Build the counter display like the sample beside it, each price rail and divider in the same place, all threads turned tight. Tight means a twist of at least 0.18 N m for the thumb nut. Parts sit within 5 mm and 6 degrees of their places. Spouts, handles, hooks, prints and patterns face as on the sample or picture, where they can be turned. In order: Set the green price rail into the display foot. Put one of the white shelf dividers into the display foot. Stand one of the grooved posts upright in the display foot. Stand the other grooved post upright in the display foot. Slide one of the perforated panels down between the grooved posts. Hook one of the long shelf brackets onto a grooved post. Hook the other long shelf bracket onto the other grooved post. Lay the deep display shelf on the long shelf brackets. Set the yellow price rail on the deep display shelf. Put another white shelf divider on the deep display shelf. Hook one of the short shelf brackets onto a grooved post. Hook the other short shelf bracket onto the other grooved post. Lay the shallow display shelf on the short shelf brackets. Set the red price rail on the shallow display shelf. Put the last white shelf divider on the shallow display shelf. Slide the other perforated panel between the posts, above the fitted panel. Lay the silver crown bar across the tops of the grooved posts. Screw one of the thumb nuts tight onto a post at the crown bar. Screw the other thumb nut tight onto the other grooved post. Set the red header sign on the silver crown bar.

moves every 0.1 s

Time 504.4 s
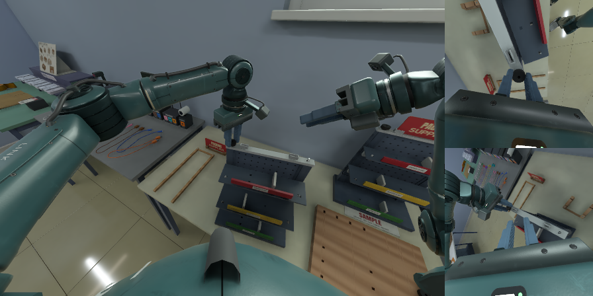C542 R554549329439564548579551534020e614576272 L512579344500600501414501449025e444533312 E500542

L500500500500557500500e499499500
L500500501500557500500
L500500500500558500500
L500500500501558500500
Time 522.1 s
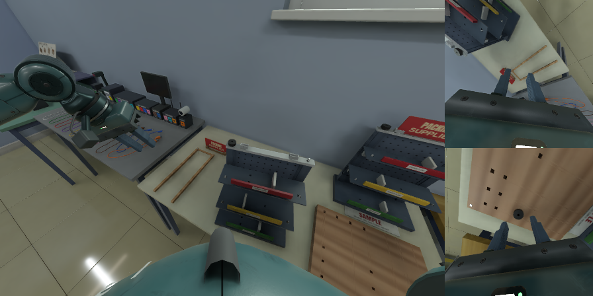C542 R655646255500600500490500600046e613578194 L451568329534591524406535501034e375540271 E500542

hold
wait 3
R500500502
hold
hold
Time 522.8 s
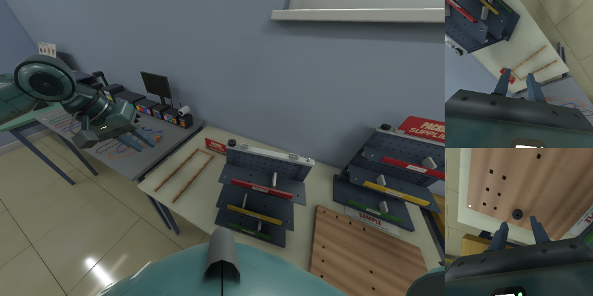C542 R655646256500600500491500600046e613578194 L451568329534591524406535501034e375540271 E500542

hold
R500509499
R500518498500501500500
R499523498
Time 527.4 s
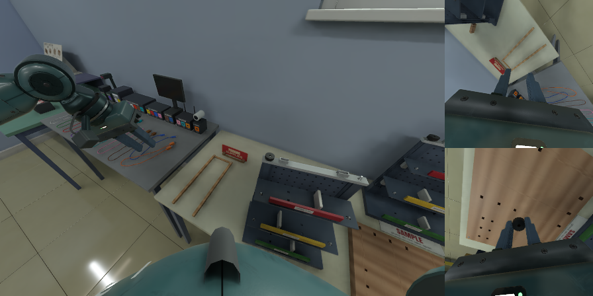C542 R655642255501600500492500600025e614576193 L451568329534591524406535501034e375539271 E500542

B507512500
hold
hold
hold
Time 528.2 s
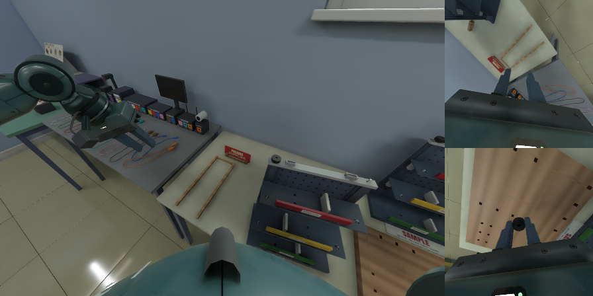C542 R655642255500600500492500600025e614576193 L451568329534591524406535501034e375540271 E500542

R496493504500497500500
R492484508500493500500
R487475514501487500500e501500501
R482468518503483501500e499504503
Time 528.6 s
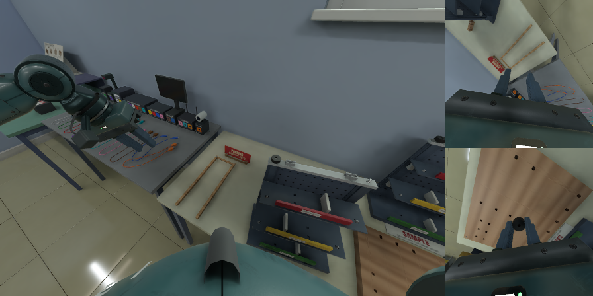C542 R651636258501600501481499598025e614576193 L451568329534591524406535501034e375540271 E500542

R479461521504480501500e503499504
R478459522504478500500
R477458523504477500500
R477458524504476500500
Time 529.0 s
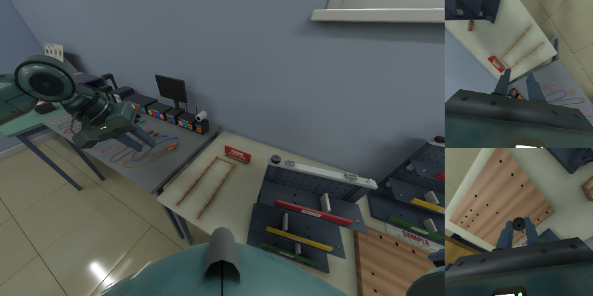C542 R642618269499600507451493587025e617574195 L451568329534591524406535501034e375540271 E500542

R478459524504475500500
R478459523503475499500e517483516
R476459523502476498500e519479520
R475460523501476498500
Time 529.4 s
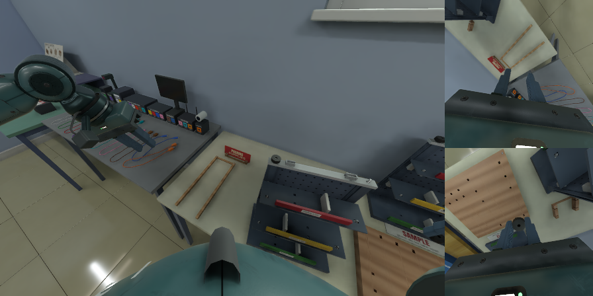C542 R633600280498599511422491563025e624567202 L451568329534591524406535501034e375540271 E500542

R474462524500476498500
R472463524499477498500
R470465524498479498500
R468467524498480497500
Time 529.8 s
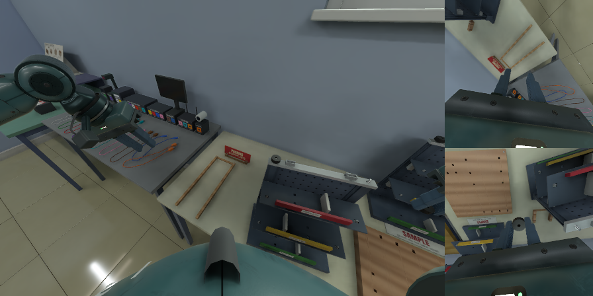C542 R621583291498600509406495532025e632556217 L451568329534591524406535501034e375540271 E500542

R466469524497481498500
R465471524497483498500
R467476522497485499500
R470481519497486499500
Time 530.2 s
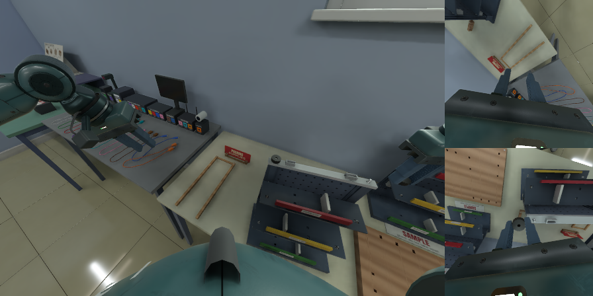C542 R606571301499600504400499507025e636539234 L451568329534591524406535501034e375540271 E500542

R478489514497489499500
R486496510498492500500
R494499505
hold
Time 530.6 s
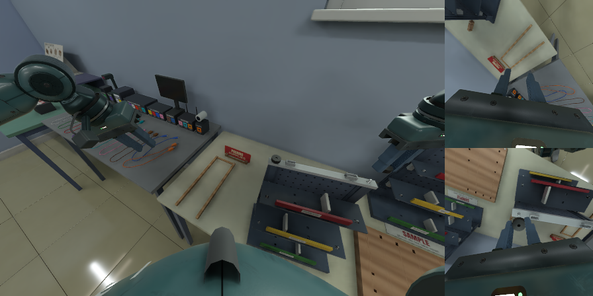C542 R599567306500600501400500494025e635530242 L451568329534591524406535501034e375540271 E500542

R500500500
hold
hold
hold
R500508500501500500500
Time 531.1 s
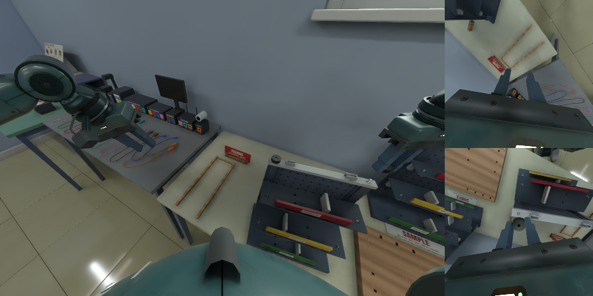C542 R599567306499600501400499494025e635530242 L451568329534591524406535501034e375540271 E500542

R500516500
R501518500
R501516500
R500514500
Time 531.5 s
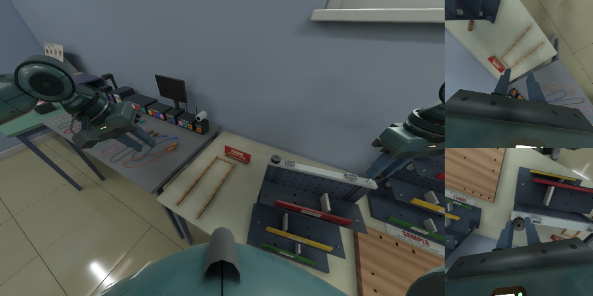C542 R599574306499600502400500494025e635532241 L451568329534591524406535501034e375540271 E500542

R500511500
R500509500
R500508500
R500505500
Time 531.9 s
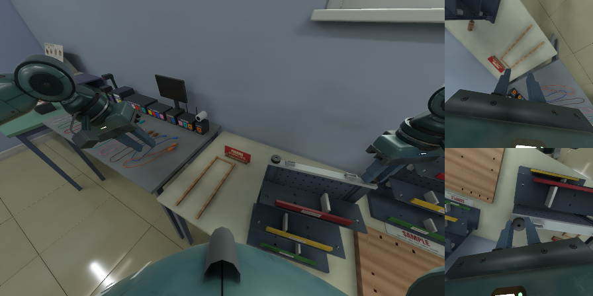C542 R599579306500600502400500494025e636533240 L451568329534591524406535501034e375540271 E500542

hold
hold
R500501500500523500500
R500501500500547501500
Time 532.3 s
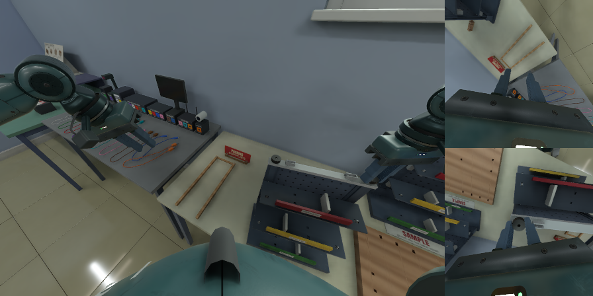C542 R599579306500600502400500507025e636533240 L451568329534591524406535501034e375540271 E500542

R500501500500555501500
R500501500500556501500
R500501500500556501500
R500501500500556501500
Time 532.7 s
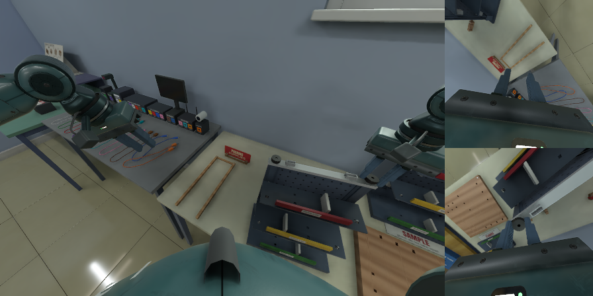C542 R599579306500600502438498578025e636533240 L451568329534591524406535501034e375540271 E500542

R500501500500556501500
R500501500500556501500
R500501500500557501500
R500501500500557501500e501503500
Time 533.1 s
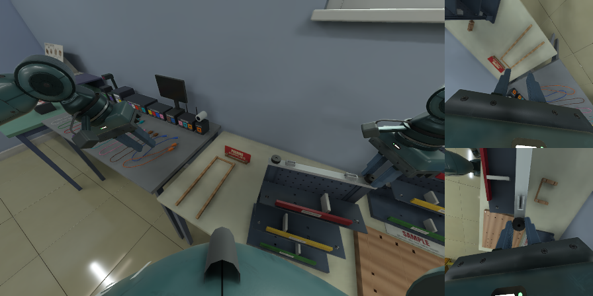C542 R599579307500600502516498599025e636532240 L451568329534591524406535501034e375540271 E500542

R500501500501556501500
R500501500500556501500
R500501500500556501500
R500501500501556501500
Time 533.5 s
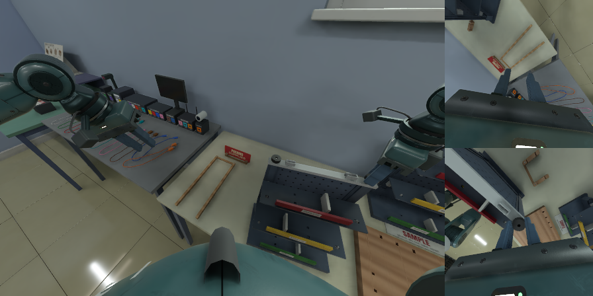C542 R599579307500600502584499554025e635533241 L451568329534591524406535501034e375539271 E500542

R500501500501556501500
R500501500500556501500
R500501500500556501500
R500501500501556501500
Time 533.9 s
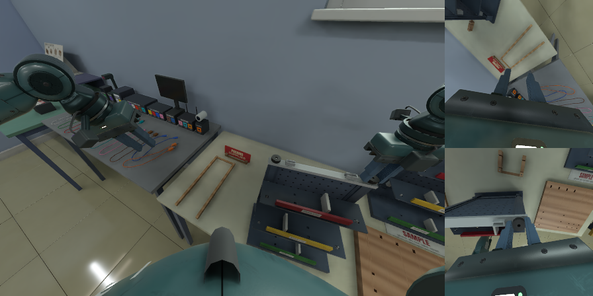C542 R599579307500600502597501475025e635532240 L451568329534591524406535501034e375539271 E500542

R500501500501556501500
R500501500500556501500e501503500
R500501500500556501500
R500501500501556501500
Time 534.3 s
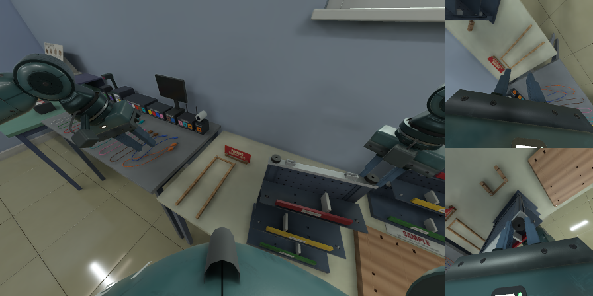C542 R599578307500600502546502411025e635533241 L451568329534591524406535501034e375539271 E500542

R500501500501555501500
R500501500500555501500
R500501500501556501500
R500501500501552501500
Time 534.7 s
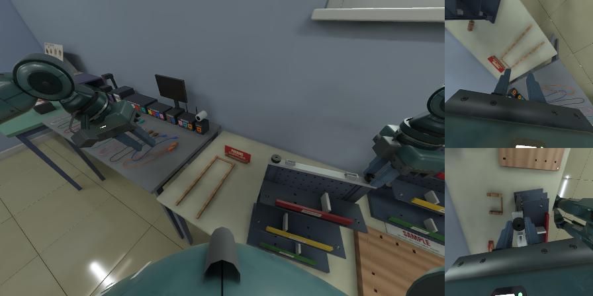C542 R599579306500600502465502406025e636532240 L451568329534591524406535501034e375539271 E500542

R500501500500533501500
R500501500500512500500
hold
hold
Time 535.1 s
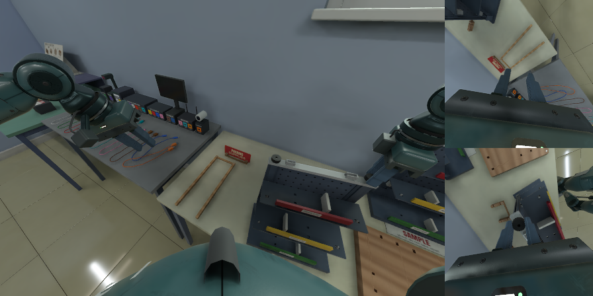C542 R599579306500600502440502420025e635532240 L451568329534591524406535501034e375539271 E500542

R500501500500500500510
R500501500500500500508
hold
hold
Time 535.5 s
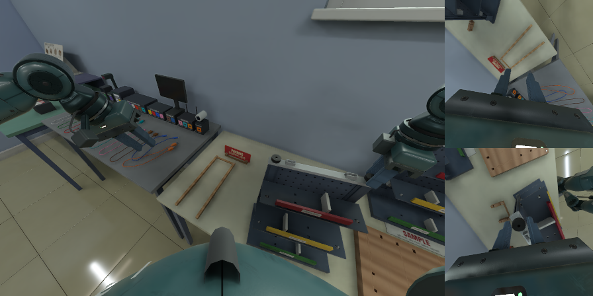C542 R599579306500600502440501420033e635532240 L451568329534591524406535501034e375539271 E500542

R500500500500495500500
R500500501500476500500
R500500501500455500500
R500499500500445499500
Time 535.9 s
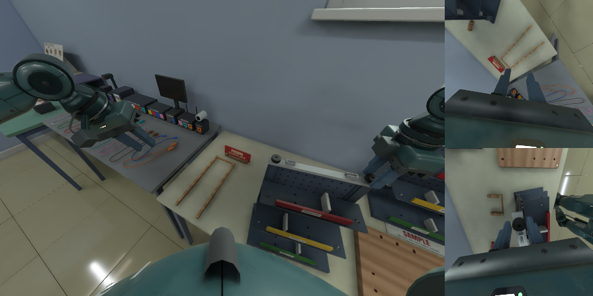C542 R599579307500600502481502402033e635532240 L451568329534591524406535501034e375539271 E500542

R500499500500443499500
R500499500500442499500
R500500500500442499500
R500500500499443499500
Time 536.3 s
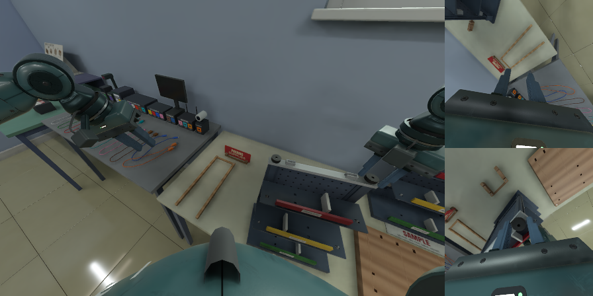C542 R599579307500600503562502422033e635532240 L451568329534591524406535501034e375539271 E500542

R500500500499443499500
R500499500500443499500
R500499500500443499500
R501500500499443499500e501502500
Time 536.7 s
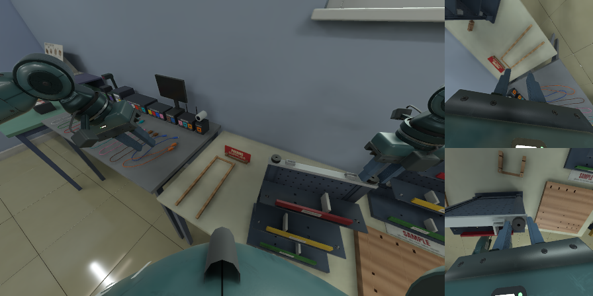C542 R599578307500600503600500496033e635531240 L451568329534591524406535501034e375539271 E500542

R500500500499443499500
R500500500499443499500
R500499500500442500500
R500500500500442500500
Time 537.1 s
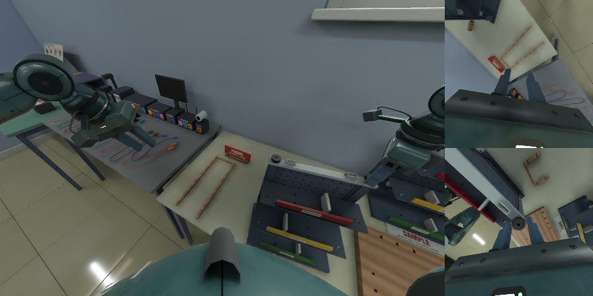C542 R599578307499600502568499573033e635532240 L451568329534591524406535501034e375539271 E500542

R500500500500443499500
R500500500500443499500
R500500500500443499500
R500500500500443499500
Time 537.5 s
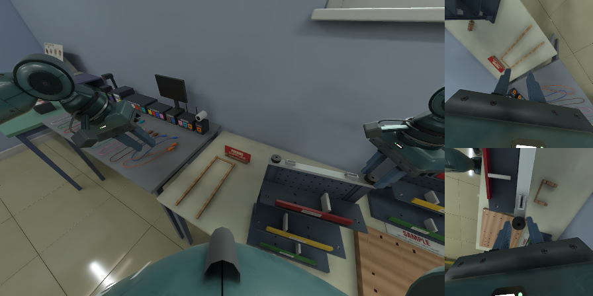C542 R599578307500600502490498599033e635532240 L451568329534591524406535501034e375539271 E500542

R500500500500442499500e500503502
R500500500500442499500
R500501499499443499500
R500500500500443499500
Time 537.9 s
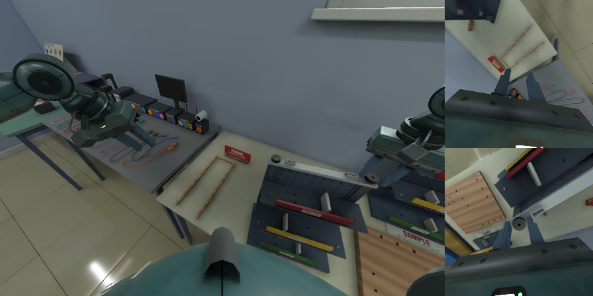C542 R599578306500600502418499557033e635532240 L451568329534591524406535501034e375539271 E500542

R500500500500443499500
R500500500500443499500
R500500500500447499488
R500500500500466500500
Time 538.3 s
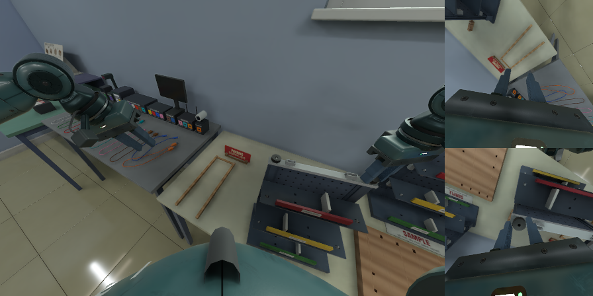C542 R599578306500600503402500482026e635532240 L451568329534591524406535501034e375539271 E500542

hold
hold
R500500500500504500500
R500500500500524500495
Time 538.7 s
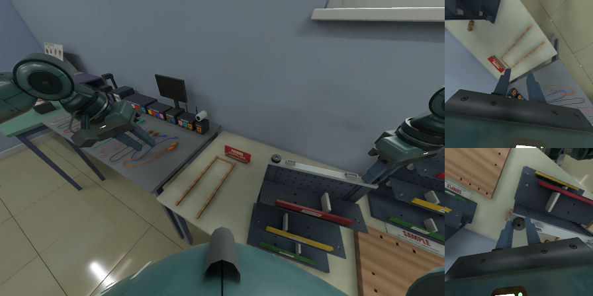C542 R599578306500600503401500484025e635532240 L451568329534591524406535501034e375539271 E500542

R500500500500545501500
R500500500500555501500
R500500500500557501500
R500500500500557501500
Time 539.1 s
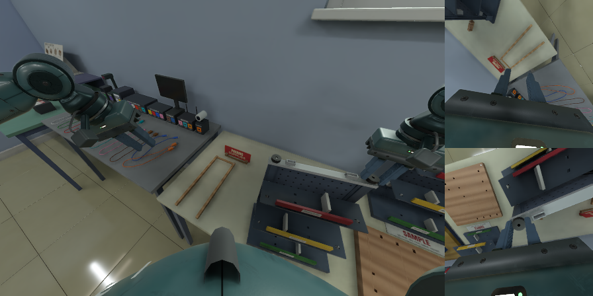C542 R599578306500600502420499560025e635532240 L451568329534591524406535501034e375539271 E500542

R500500500500558501500e501504501
R500500500501558501500
R500500500501557501500
R500500500501557501500
